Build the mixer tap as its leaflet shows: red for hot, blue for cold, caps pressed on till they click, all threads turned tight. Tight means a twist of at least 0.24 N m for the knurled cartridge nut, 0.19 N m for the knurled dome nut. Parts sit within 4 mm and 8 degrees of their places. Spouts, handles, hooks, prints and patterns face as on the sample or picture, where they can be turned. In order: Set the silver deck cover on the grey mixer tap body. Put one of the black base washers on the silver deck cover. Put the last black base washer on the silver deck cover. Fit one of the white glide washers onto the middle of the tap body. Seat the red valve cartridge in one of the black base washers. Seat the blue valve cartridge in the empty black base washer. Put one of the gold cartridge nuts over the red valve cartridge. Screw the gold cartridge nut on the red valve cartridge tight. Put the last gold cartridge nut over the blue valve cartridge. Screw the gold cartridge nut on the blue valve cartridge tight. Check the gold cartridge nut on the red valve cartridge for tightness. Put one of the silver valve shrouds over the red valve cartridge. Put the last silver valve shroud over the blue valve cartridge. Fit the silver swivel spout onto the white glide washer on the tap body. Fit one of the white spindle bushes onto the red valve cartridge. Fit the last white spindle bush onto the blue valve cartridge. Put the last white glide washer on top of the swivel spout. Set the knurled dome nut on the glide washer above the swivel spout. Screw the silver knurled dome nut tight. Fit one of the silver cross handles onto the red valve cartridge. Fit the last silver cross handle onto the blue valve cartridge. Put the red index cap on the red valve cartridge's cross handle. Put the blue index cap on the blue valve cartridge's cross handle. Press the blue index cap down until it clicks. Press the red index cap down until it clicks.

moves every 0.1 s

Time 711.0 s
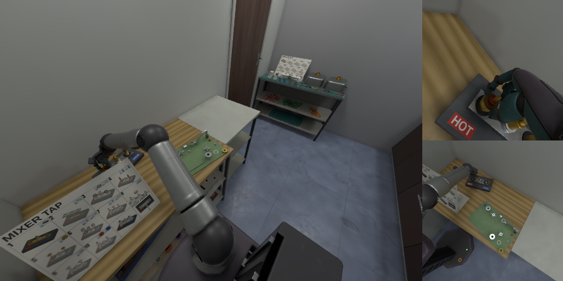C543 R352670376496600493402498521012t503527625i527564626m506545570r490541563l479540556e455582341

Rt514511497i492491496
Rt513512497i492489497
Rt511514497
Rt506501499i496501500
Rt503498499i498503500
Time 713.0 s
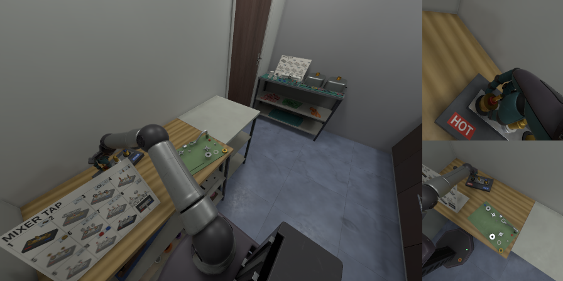C543 R353670376496600493402498521013t504527625i526565625m506545570r490541563l479540556e455582341

Rt514512497i492490497
Rt512513497i493489497
Rt510514497
Rt504500500i497502500
Rt502497499i499505500
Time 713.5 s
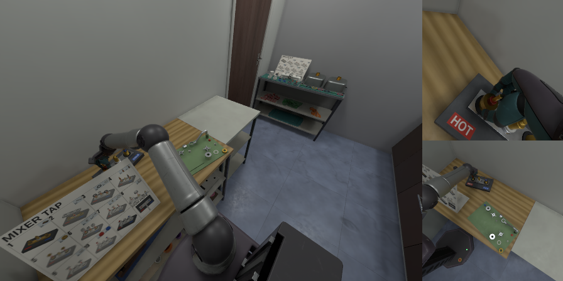C543 R353670376496600493402498521018t516523625i515568625m506545570r490541563l479540556e455582341

R501499499t501496499i500505500
Rt495498500i506503500
R501500500t486502500i513498500
Rt481507500i518493500
Rt484509500i514491500
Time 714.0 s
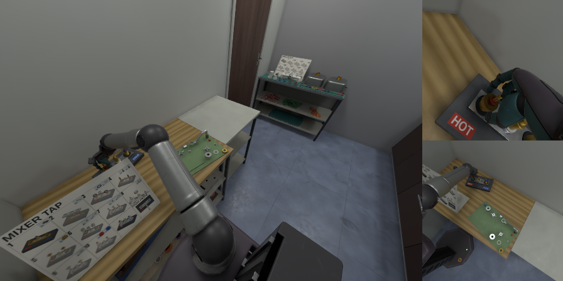C543 R352670376496600493402498521020t503523625i528570626m506545570r490541563l479540556e455582341

Rt494510500i505491499
Rt504512500i496489498
Rt510513499i492487497
Rt512509500i494491498
Rt512508500
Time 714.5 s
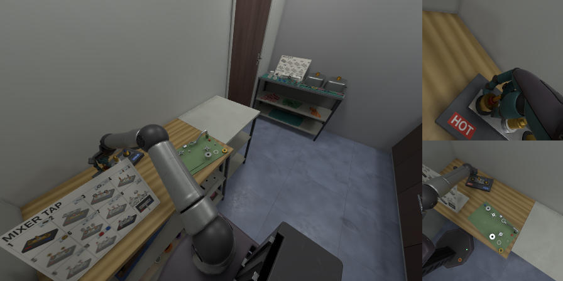C543 R353670376496600493402498521006t498532625i531561625m506545570r490541563l479540556e455582341

Rt512507499i494492497
Rt512508498i492492496
Rt514508498i491492496
Rt514510497i491492496
Rt515511497i492491497
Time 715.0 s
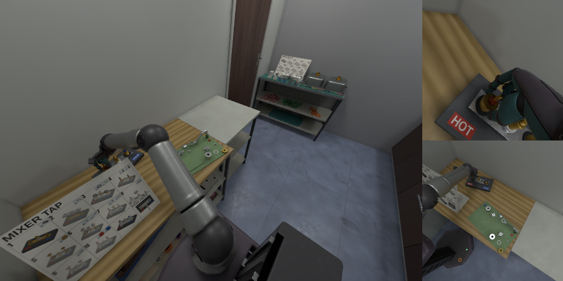C543 R352670376496600493402498521015t506526625i524566625m506545570r490541563l479540556e455582341

Rt513513497i493489497
Rt511514496
Rt505501499i496501500
Rt503498499i498503500
Rt502496500i499505500
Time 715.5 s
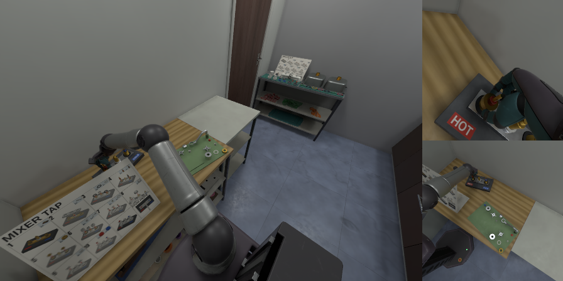C543 R353670376496600493402498521020t516522625i514570625m506545570r490541563l479540556e455582341

Rt498497500i503503500
Rt489500500i510500500
Rt482505500i517495500
Rt482509500i516492500
Rt490510500i509491500
